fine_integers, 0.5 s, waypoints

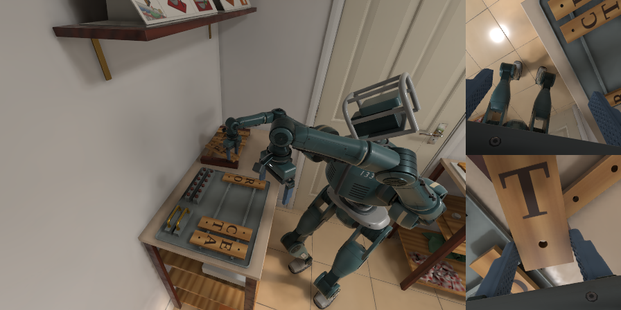R 343 -554 96, 0 0 -100, -94 -34 0, 58. L 480 -34 359, 0 0 -100, 0 -100 0, 110. Base. Camera 821 319 854, -38 -70 -60, -87 49 -1
34323,-55428,9621,-25681,18085,-90,5813,47974,-3401,35918,31408,22,-3,11000,0,0,0

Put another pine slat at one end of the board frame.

30106,-59565,9604,-29151,11737,-72,4818,47947,-3405,35975,31411,21,7,11000,9,-46,5
